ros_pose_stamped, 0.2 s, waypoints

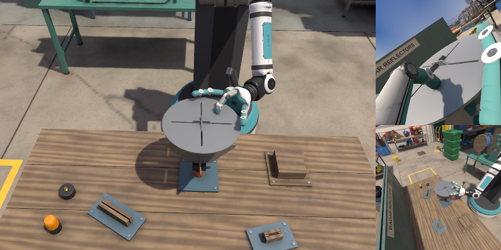R 869 -100 279, 70 -71 9, 8 -5 -100, 1, tips 0 -7 132, 89 -29 145, 5 8 132, -5 8 133, -100 -33 140. Base. Camera 1548 -186 976, -67 0 -74, 0 100 1
pose: {position: {x: 0.8686, y: -0.0998, z: 0.2792}, orientation: {x: -0.249, y: 0.626, z: -0.682, w: 0.286}}
gripper: {position: 0.0013}
thumb: {thumb_x: 0.0000, thumb_y: -0.0074, thumb_z: 0.1322}
index: {index_x: 0.0887, index_y: -0.0290, index_z: 0.1451}
middle: {middle_x: 0.0054, middle_y: 0.0076, middle_z: 0.1323}
ring: {ring_x: -0.0052, ring_y: 0.0076, ring_z: 0.1326}
little: {little_x: -0.0997, little_y: -0.0326, little_z: 0.1401}
base: {forward: 0.0000, left: 0.0000, turn_left: 0.000}

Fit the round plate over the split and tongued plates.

pose: {position: {x: 0.8686, y: -0.0999, z: 0.2617}, orientation: {x: -0.253, y: 0.636, z: -0.674, w: 0.276}}
gripper: {position: 0.0105}
thumb: {thumb_x: 0.0000, thumb_y: 0.0144, thumb_z: 0.1064}
index: {index_x: 0.0888, index_y: -0.0291, index_z: 0.1450}
middle: {middle_x: -0.0074, middle_y: -0.0105, middle_z: 0.1123}
ring: {ring_x: 0.0077, ring_y: -0.0106, ring_z: 0.1117}
little: {little_x: -0.1002, little_y: -0.0327, little_z: 0.1400}
base: {forward: -0.0001, left: 0.0000, turn_left: 0.000}
